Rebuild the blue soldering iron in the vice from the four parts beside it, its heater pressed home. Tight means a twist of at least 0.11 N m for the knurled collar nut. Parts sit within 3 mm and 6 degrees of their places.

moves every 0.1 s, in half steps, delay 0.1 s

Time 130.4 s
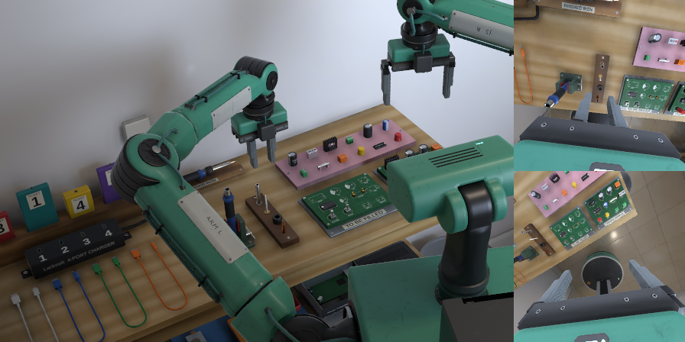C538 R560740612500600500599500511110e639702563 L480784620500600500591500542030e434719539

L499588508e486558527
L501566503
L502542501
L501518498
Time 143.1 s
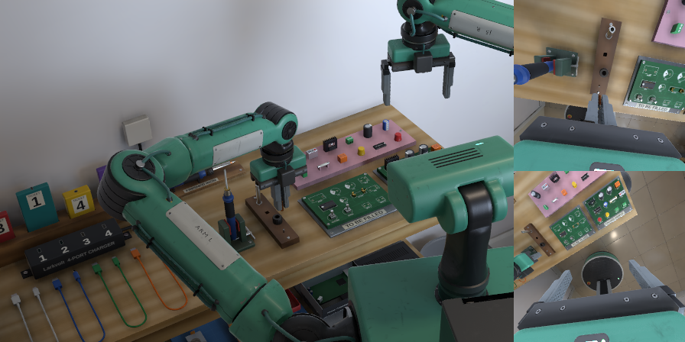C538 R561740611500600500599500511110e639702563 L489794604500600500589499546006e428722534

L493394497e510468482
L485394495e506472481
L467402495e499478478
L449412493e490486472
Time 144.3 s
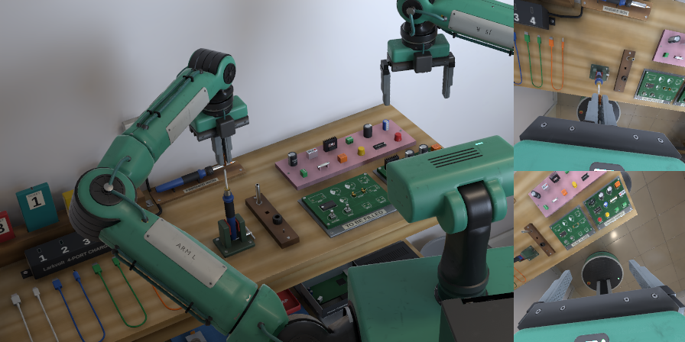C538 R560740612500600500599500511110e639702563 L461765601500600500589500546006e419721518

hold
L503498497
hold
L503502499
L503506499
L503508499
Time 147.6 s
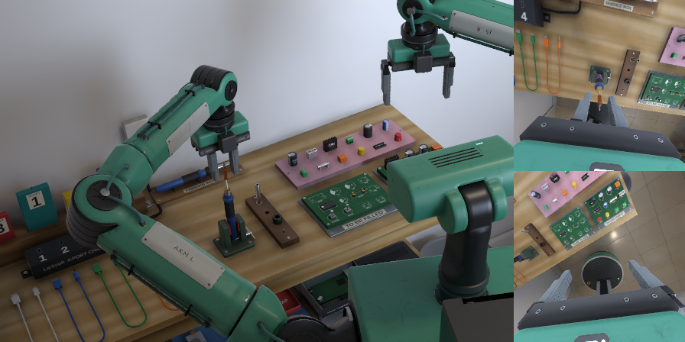C538 R560740612500600500599500511110e639702563 L461773601500600500589500546032e417725519

Le520462494
Le528448490
Le531446489
Le534446491
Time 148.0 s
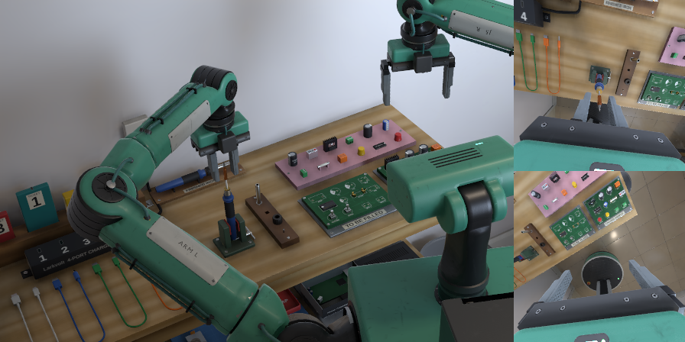C538 R560740611500600500599500511110e639702563 L461773601500600500589500546032e421715516

Le539446491
Le543446492
Le532462496
hold
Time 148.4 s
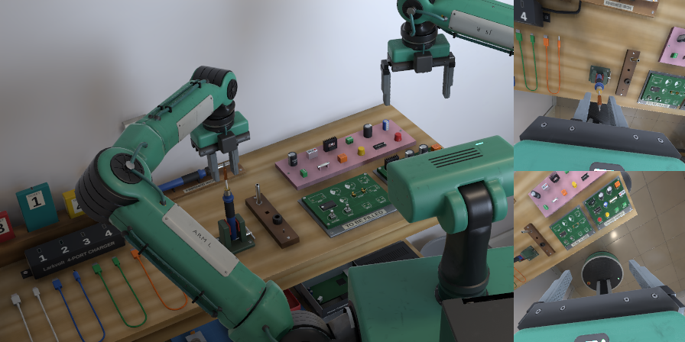C538 R560740612500600500599500511110e639702563 L461773601500600500589500545032e429705514

hold
hold
L501482498e496508505
L503464499e489514506
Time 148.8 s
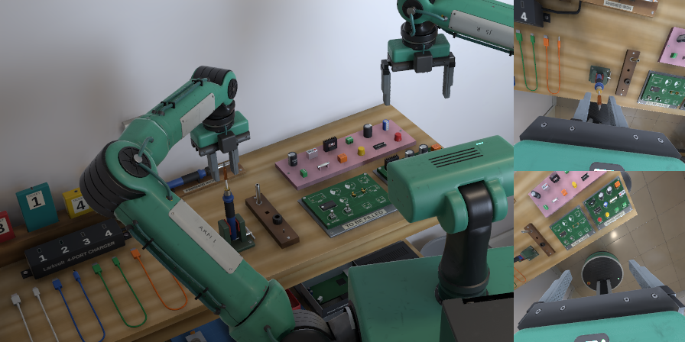C538 R560740612500600500599500511110e639702563 L461773601500600500589500545032e429705514

L504440502e487518510
L509426510e495520522
L524438541e511526555
L538464573e529532589
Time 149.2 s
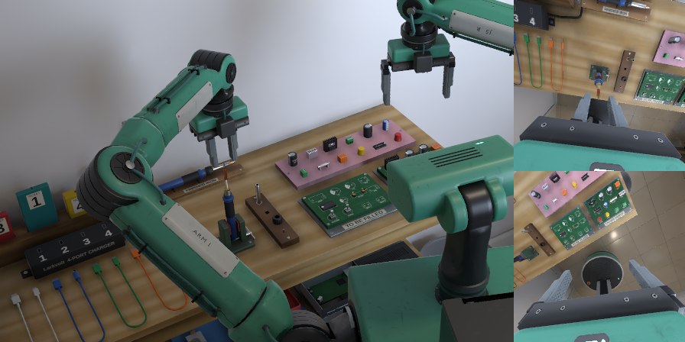C538 R560740611500600501599500511110e639703563 L462761603500600500589499546032e427709518

L546490594e544532604
L548510595
L545538583
L539562567502500501500
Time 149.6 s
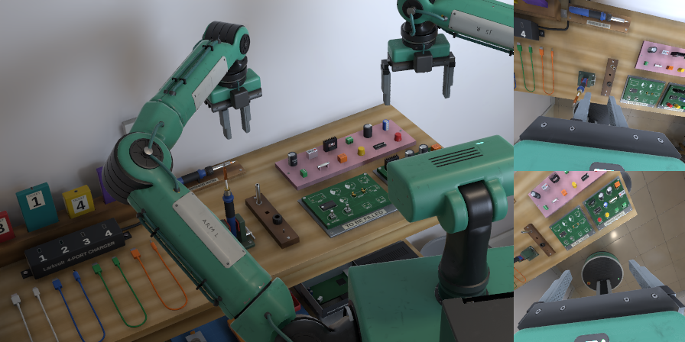C538 R560740612500600500599500511110e639702563 L470760622500600499589500546032e437715537

L526586546e524532550
L514600528e508536536
L506606511
L502606501e478560521
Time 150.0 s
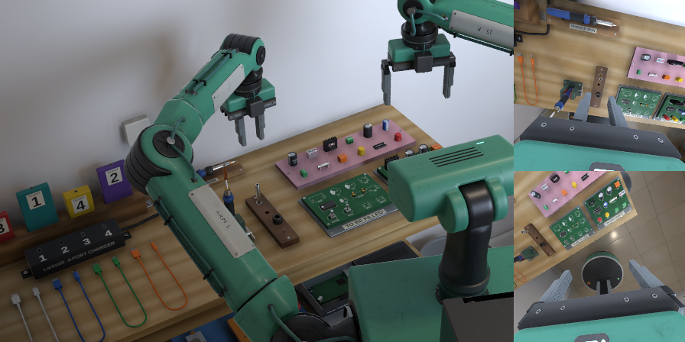C538 R561740612500600500599500511110e639702563 L475778630500600500589500546032e439722544

L501598498e479558519
L501586498
L503560499
L503538497
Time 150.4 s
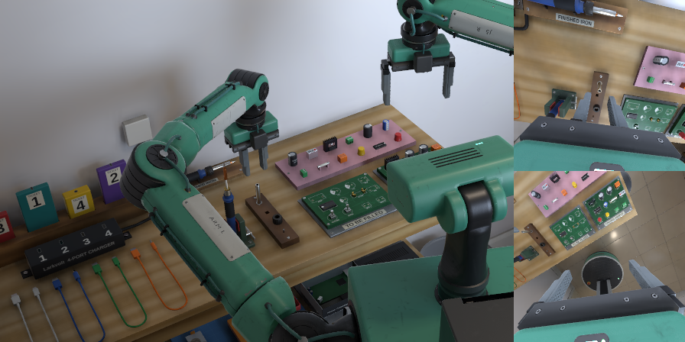C538 R560740612500600500599500511110e639702563 L475798631500600500589500546032e435731547

L502518496
hold
hold
hold
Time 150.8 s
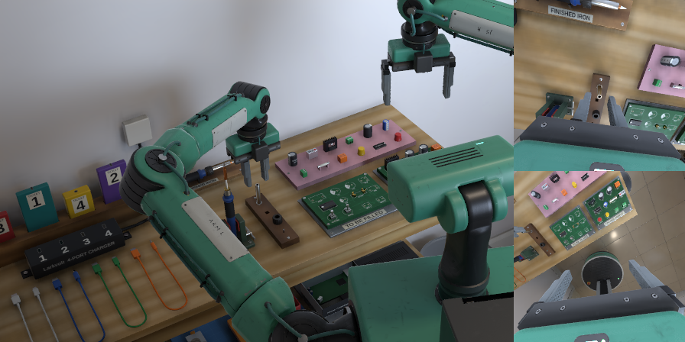C538 R561740611500600500599500511110e639702563 L475802630500600500589500546032e435732547

L501508498
L501520498
L501536498
L501542498
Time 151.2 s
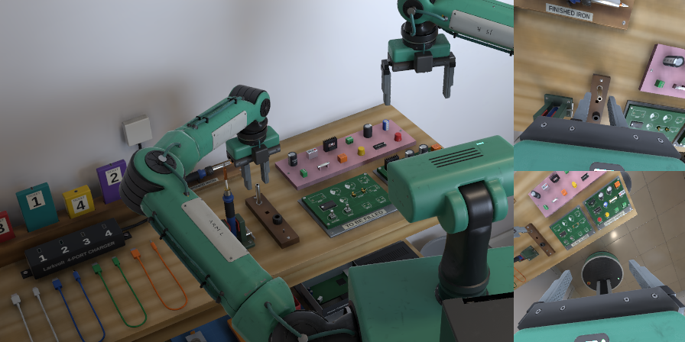C538 R561740612500600500599500511110e639702563 L475806630500600500589500546032e434734548

L501538498e504514511
L503524499
L503510497
hold
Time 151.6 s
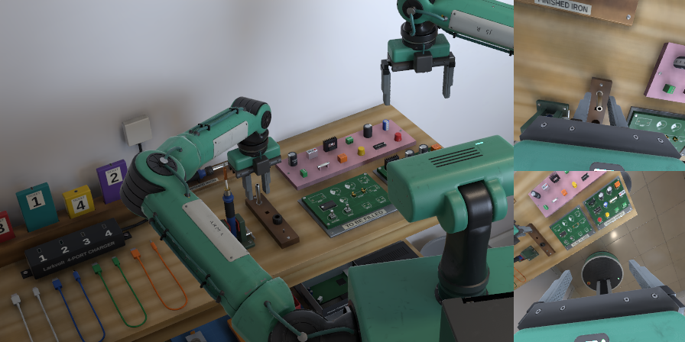C538 R561740612500600500599500511110e639702563 L475812630500600500589500546032e434736549

hold
L501498498500500500475
hold
hold
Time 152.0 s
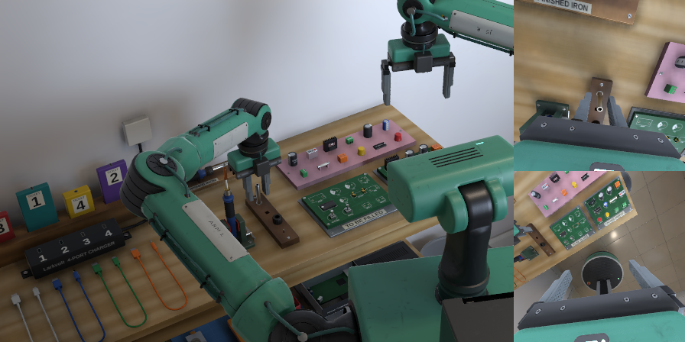C538 R561740612500600500599500511110e639702563 L475812630500600500589500546010e434736549

hold
hold
L501498498500500500497
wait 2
L503484499
L503468499
L501440498
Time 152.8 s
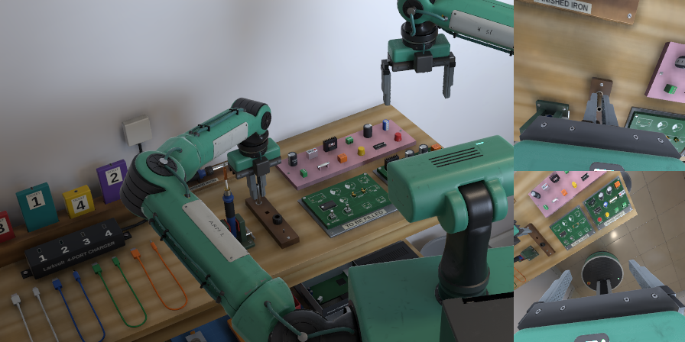C538 R560740612500600500599500511110e639702563 L475811630500600500589500546010e434735549

L501420498e509470493
L501398498e513460490
L502388496e517460492
L502382496e519460491
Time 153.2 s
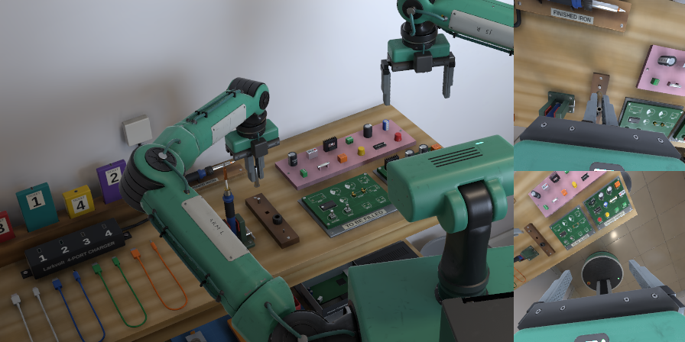C538 R560740611500600500599500511110e639702563 L475794630500600500589500546010e436727546

L501382494e521462492
L498380490e520460489
L494384480e513462484
L484394461e499464471
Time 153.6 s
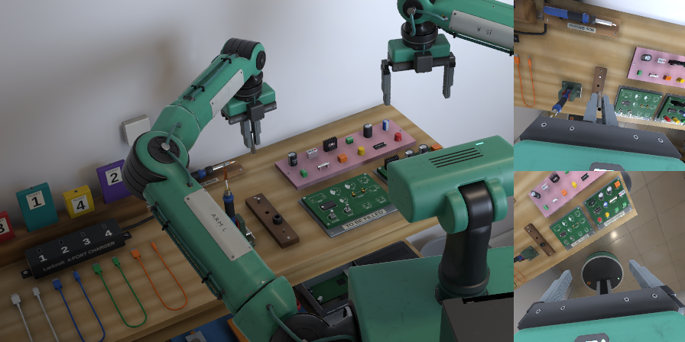C538 R561740612500600500599500511110e639702563 L474772630500600500589500546010e438721543

L473408441
L461440420
L456472405
L454494404e437506425
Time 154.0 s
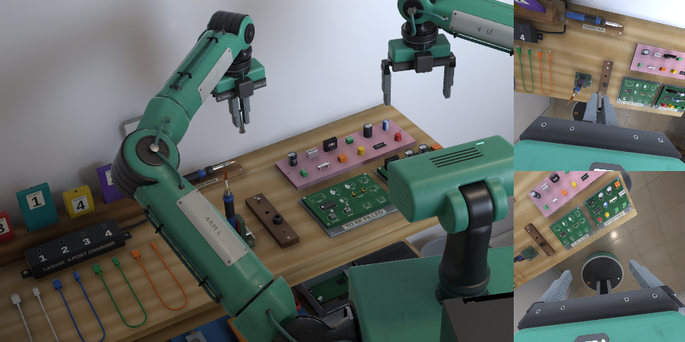C538 R561740611500600500599500511110e639702563 L468754616500600500589500546010e430715529

L460506415
L475518441
L489526471
L500520491
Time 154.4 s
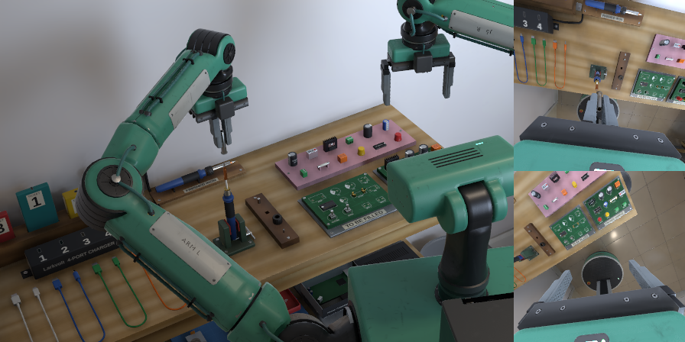C538 R560740611500600501599500511110e639702563 L461756601500600501589499546010e421718518

hold
hold
hold
hold
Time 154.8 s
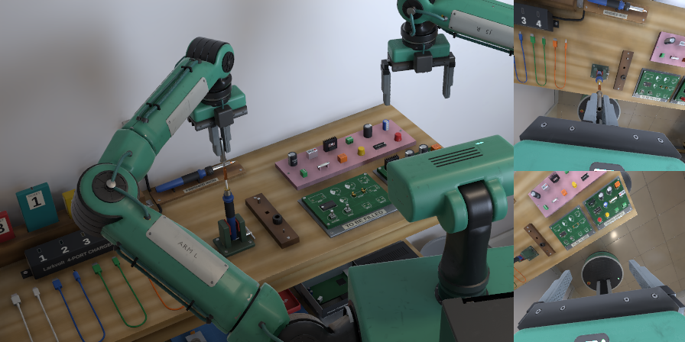C538 R561740612500600500599500511110e639702563 L461758601500600500589500546010e420719518

L503506499
L503516499
L501520498
L501518498
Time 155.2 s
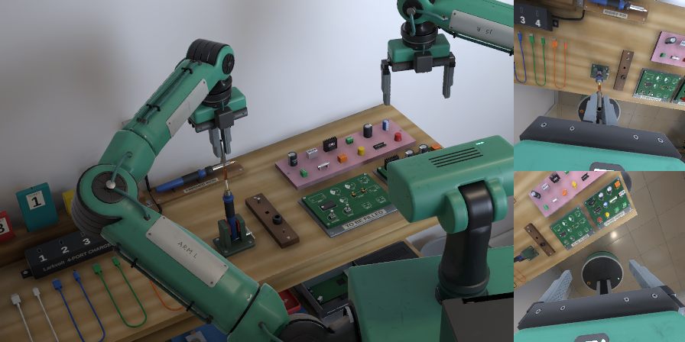C538 R560740612500600500599500511110e639702563 L461760601500600500589500546010e419720518

L502514496
L503510497
L503508499
L503508499
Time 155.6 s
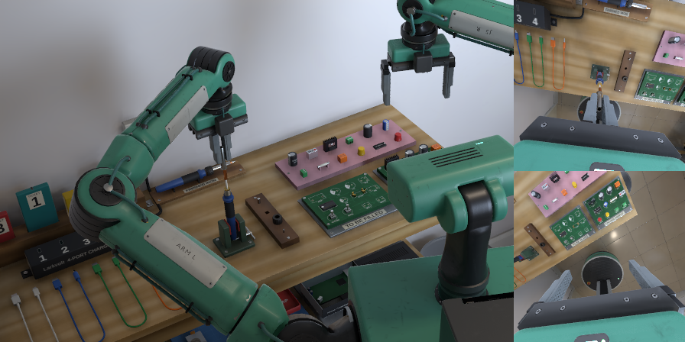C538 R560740611500600500599500511110e639702563 L461763601500600500589500546010e419721519

hold
hold
L501496498
L501492498e506492501
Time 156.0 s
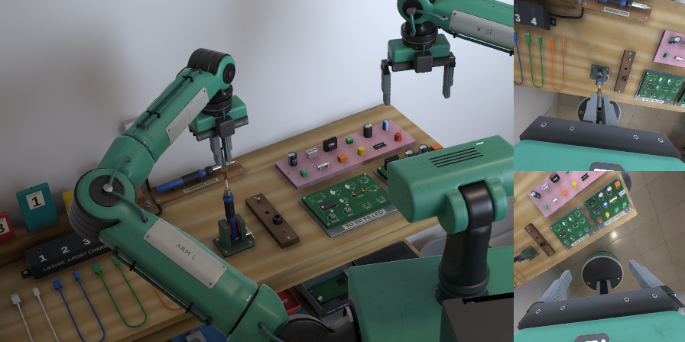C538 R560740611500600500599500511110e639702563 L461764601500600500589500546010e419721519

L501490498
hold
hold
hold
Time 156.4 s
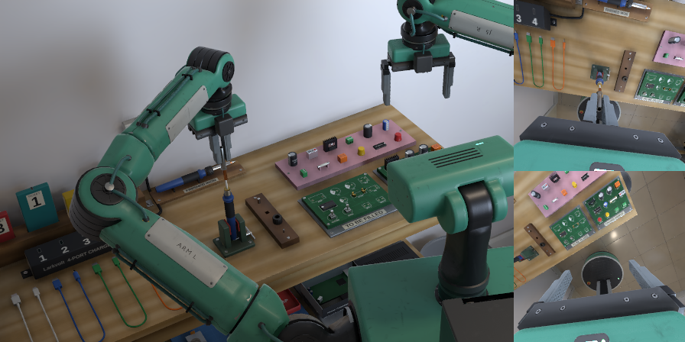C538 R560740611500600500599500511110e639702563 L460763601500600500589500546010e419720518

L503500497
L504502495
L504504495
L503506497
hold
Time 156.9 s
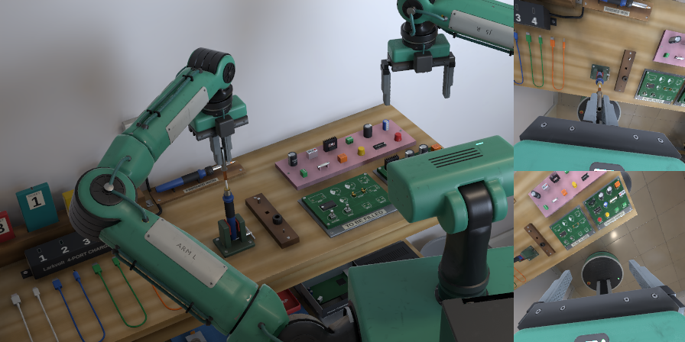C538 R560740611500600500599500511110e639702563 L461764600500600500589500546010e419721518

hold
L501496498
L501490498
hold
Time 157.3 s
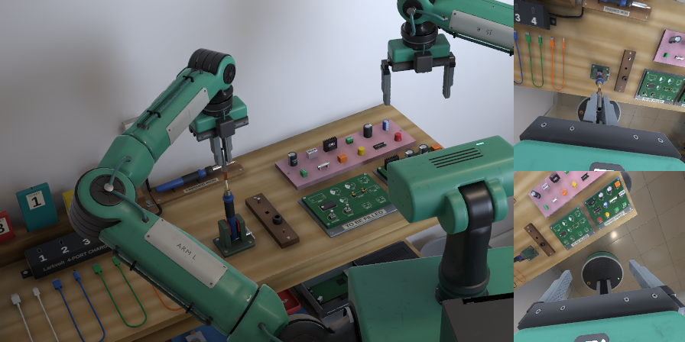C538 R560740612500600500599500511110e639702563 L461764601500600500589500546010e419721518

hold
hold
hold
L503500499
L503504497
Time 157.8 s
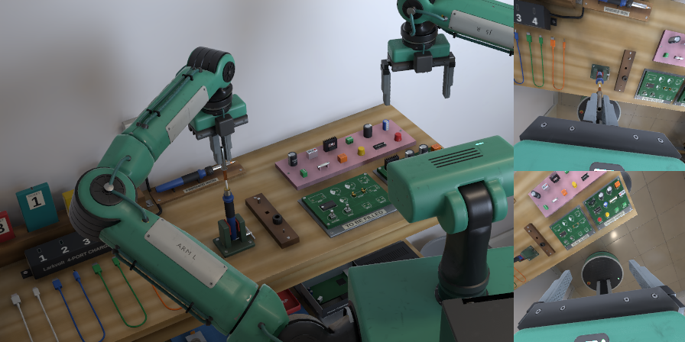C538 R560740612500600500599500511110e639702563 L461763601500600500589500546010e419720518

L503506497
L502504496
L501502498
hold
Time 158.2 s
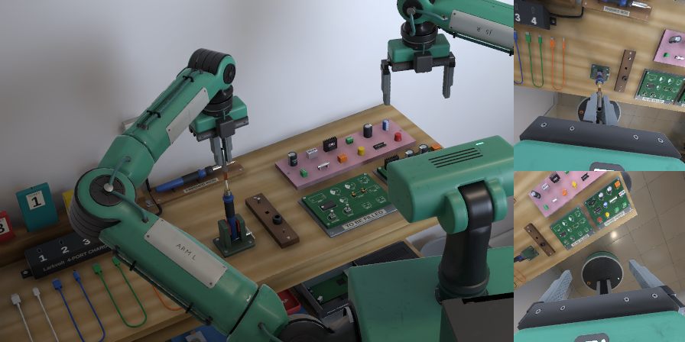C538 R561740611500600501599500511110e639702563 L461764600500600500589500546010e419721518

hold
L501496498
L501490498
hold
hold
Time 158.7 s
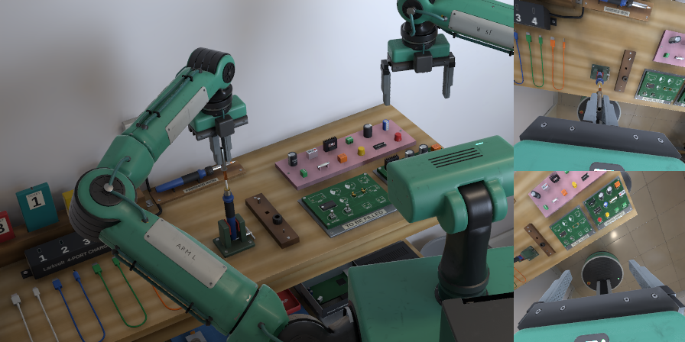C538 R560740612500600500599500511110e639702563 L461763601500600500589500546010e419721518

L503496497
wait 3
L503500497
L503504497
L502506496
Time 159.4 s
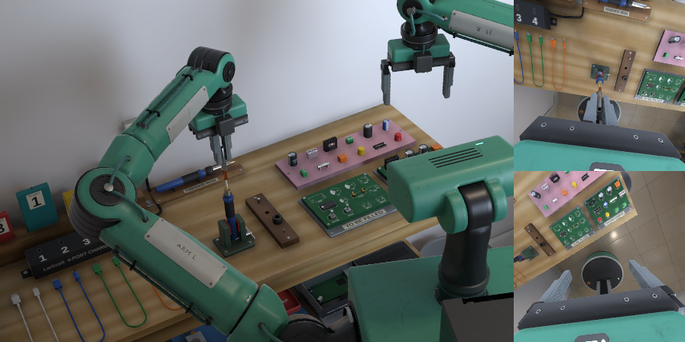C538 R560740612500600500599500511110e639702563 L461763600500600500589500546010e419721518

L501504498
L502504496
hold
hold
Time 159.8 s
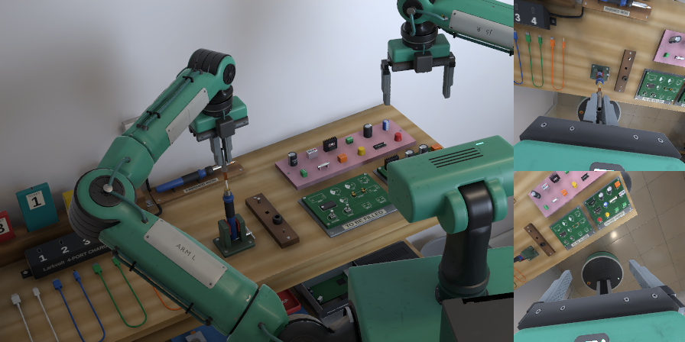C538 R561740611500600500599500511110e639702563 L461764600500600500589500546010e418721518

L501496498
L501490498
hold
hold
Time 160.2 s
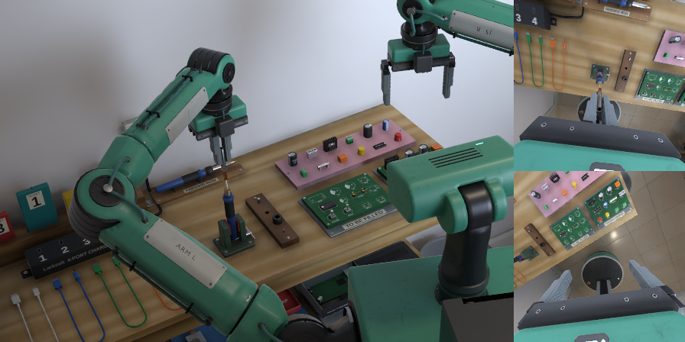C538 R560740612500600500599500511110e639702563 L461763600500600500589500546010e419721518

hold
L504500495
L507502494
L504504495
L503504497
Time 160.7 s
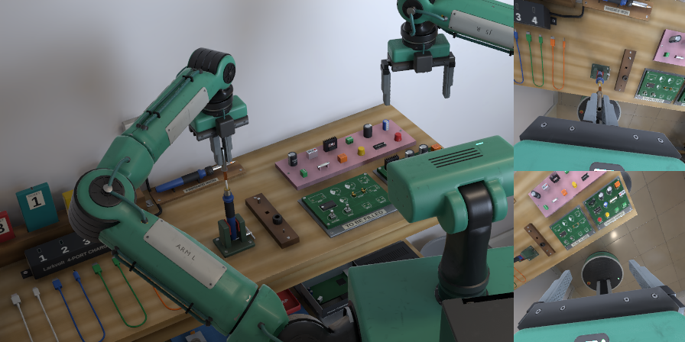C538 R560740612500600500599500511110e639702563 L461763600500600500589500546010e418721518

hold
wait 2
L502500496
L502498496
L502494496
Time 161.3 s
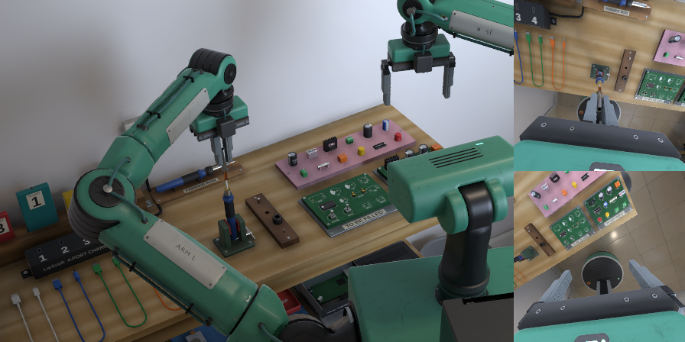C538 R560740612500600500599500511110e639702563 L461763600500600500589500546010e418721518

L503490499
L503490499
hold
hold
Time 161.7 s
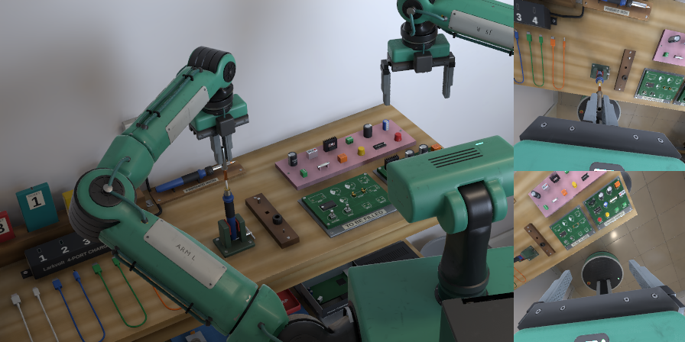C538 R560740611500600500599500511110e639702563 L461762600500600500589500546010e419721518

hold
L503502497
L503506497
L503508499e503496503
L503508499
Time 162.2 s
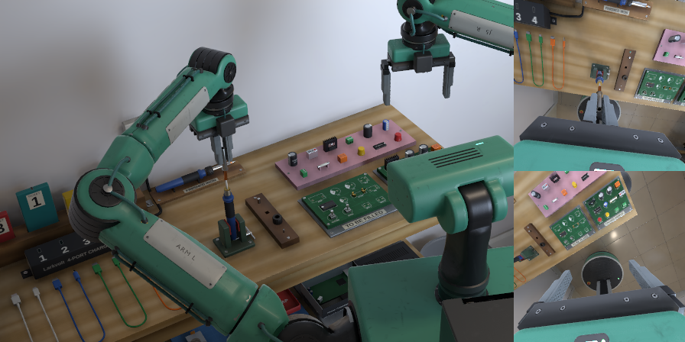C538 R560740612500600500599500511110e639702563 L461763600500600500589500546010e419721518

hold
hold
hold
hold
L501502498
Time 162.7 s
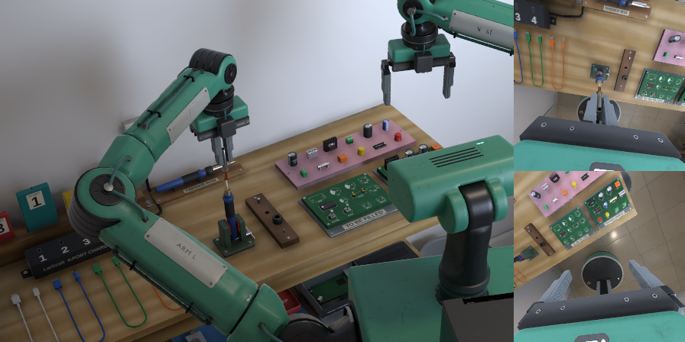C538 R561740611500600500599500511110e639702563 L461763600500600500589500546010e419720518

L501498498
L501494498
L503490497
L503490497
hold
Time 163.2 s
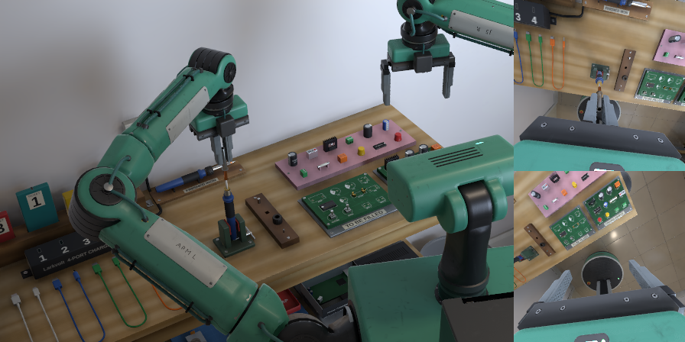C538 R560740612500600500599500511110e639702563 L461763600500600500589500546010e419720518

hold
hold
L501502498
L501506498
L502508496
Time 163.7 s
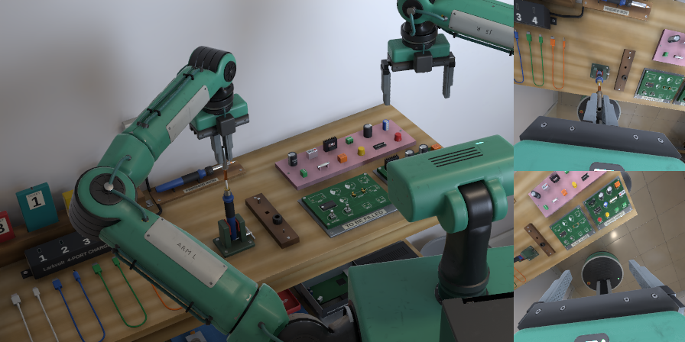C538 R560740612500600500599500511110e639702563 L461763600500600500589500546010e419720518

L503508497
hold
hold
hold
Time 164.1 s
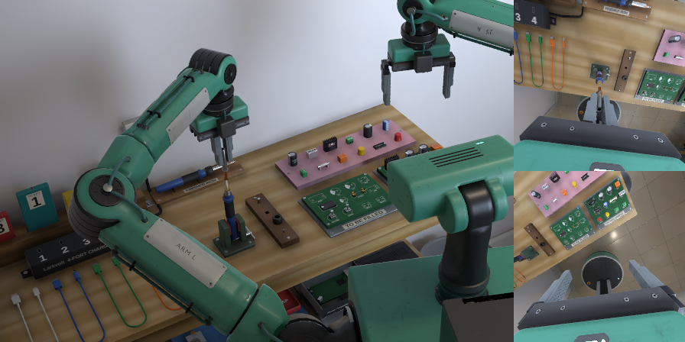C538 R561740611500600500599500511110e639702563 L461763600500600501589500546010e419721518

L501502498
L501498498
L502494496500500500500
L503490497
hold
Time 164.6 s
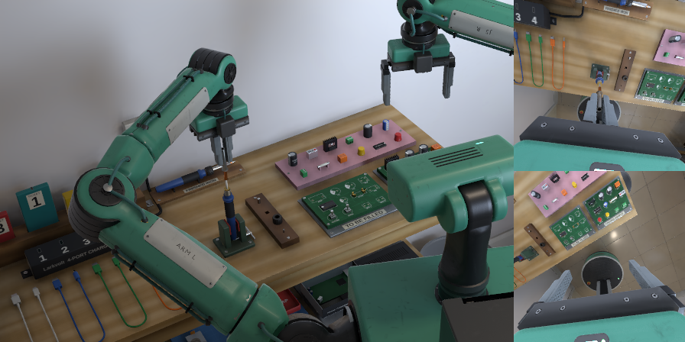C538 R560740612500600500599500511110e639702563 L461763600500600500589500546010e419721518

R503498497
hold
hold
L503502497
L503504497
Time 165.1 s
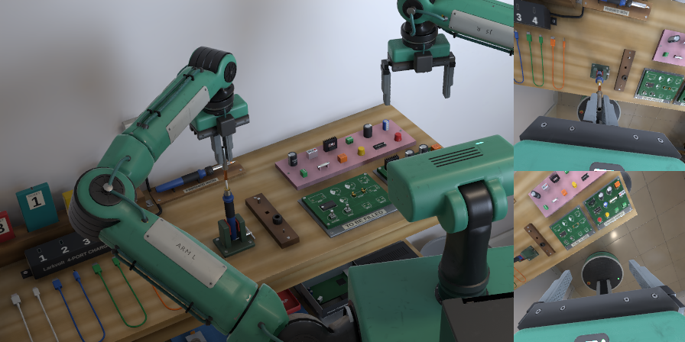C538 R560740612500600500599500511110e639702563 L461763600500600500589500546010e419720518

L503508497
L503508497
hold
hold
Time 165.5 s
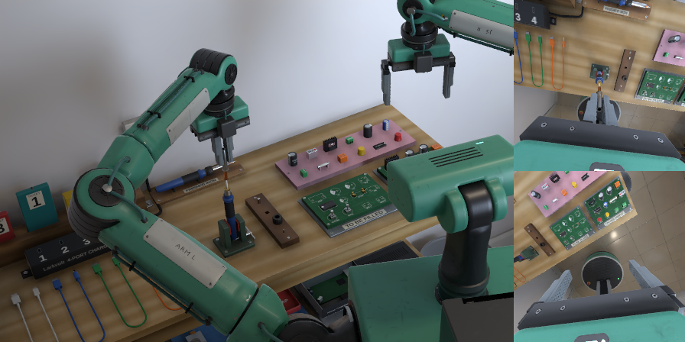C538 R561740611500600501599500511110e639702563 L461763600500600501589500546010e418721518

hold
L503502499
L503498499
L502494496
L502490496
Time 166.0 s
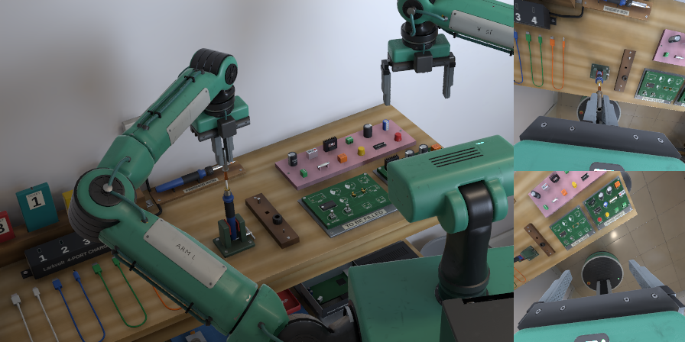C538 R560740612500600500599500511110e639702563 L461763600500600500589500546010e419721518

hold
hold
hold
L502490501498500499500
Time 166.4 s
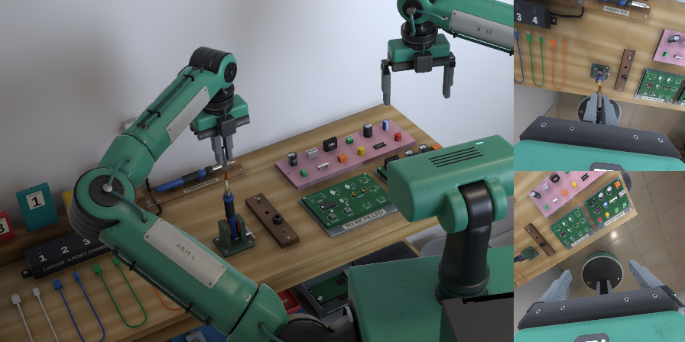C538 R561740612500600500599500511110e639702563 L461763600500600500589500546010e419721518

L500482504494500498500
L500476504
L502478501
L503486497
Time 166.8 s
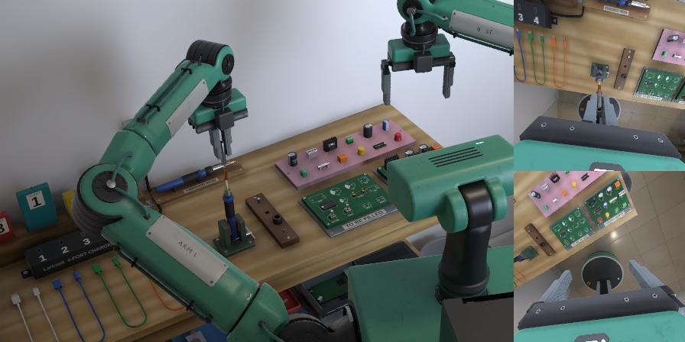C538 R561740612500600500599500511110e639702563 L461759601501600498589500546010e420719519

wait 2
L501498498
hold
L501506498e504498502
L501514498
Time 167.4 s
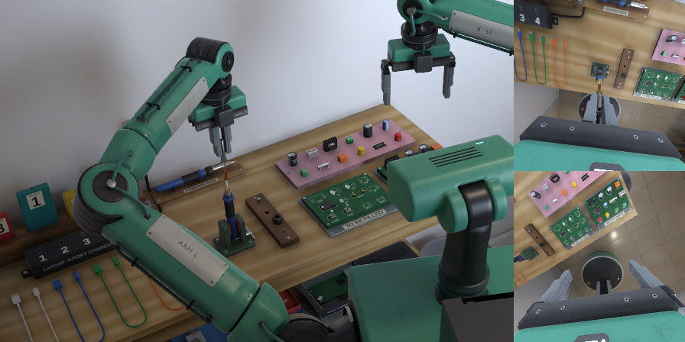C538 R561740612500600500599500511110e639702563 L461758601501600498589500546010e420719519

L503516499
L501516498
L502512496
L503510497
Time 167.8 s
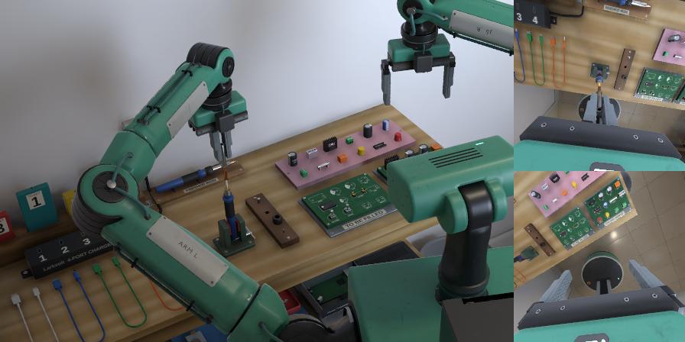C538 R561740612500600500599500511110e639702563 L461762601501600498589500546010e419720519

L503508497
L503506499
hold
L503500499
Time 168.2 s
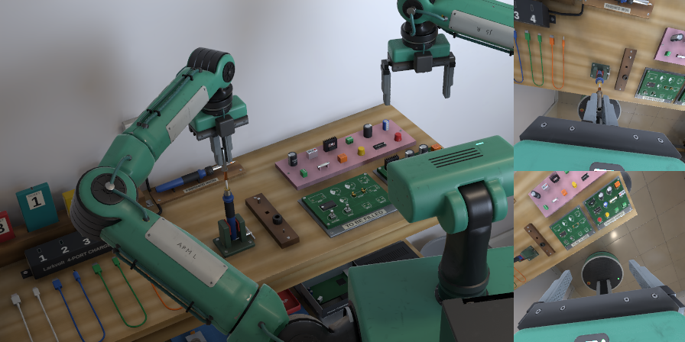C538 R561740612500600500599500511110e639702563 L461764601501600498589500546010e419721519

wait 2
L501504498
L501508498
L501512498
L501498498
hold
